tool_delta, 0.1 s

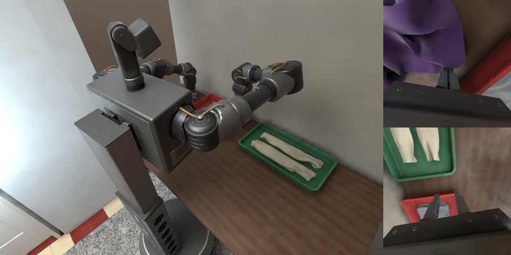R 196 762 844, 0 100 -1, -67 0 -74, 35. L -78 921 1230, 0 100 0, 90 0 -44, 2. Base. Camera 1755, -6 68 73, 100 9 0

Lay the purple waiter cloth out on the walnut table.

R500499500 L496496492501500503499
